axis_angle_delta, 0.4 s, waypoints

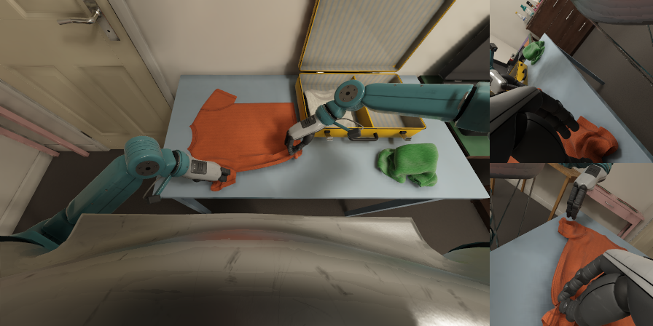R 405 -169 49, -20 0 -98, -4 100 1, 0, tips 16 47 122, 23 56 126, 4 42 121. L 297 105 56, 16 0 -99, -4 100 0, 39, tips 15 -20 124, 21 -73 125, 4 -74 125. Base. Head 1 66. Camera 130 1 553, 41 0 -91, 1 -100 0

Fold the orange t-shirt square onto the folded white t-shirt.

right position: 0.0 0.0 0.0; thumb: 0.2 2.1 -1.2; index: -0.3 -2.1 -1.0; middle: 0.0 -0.1 0.0
left position: -1.6 -0.2 -2.0; rotation: -0.11 -0.99 0.00 4.3; gripper: 3.9; thumb: 0.0 0.0 0.0; index: 0.0 0.0 0.0; middle: 0.0 0.0 0.0
base: 0.0 0.0 0.0
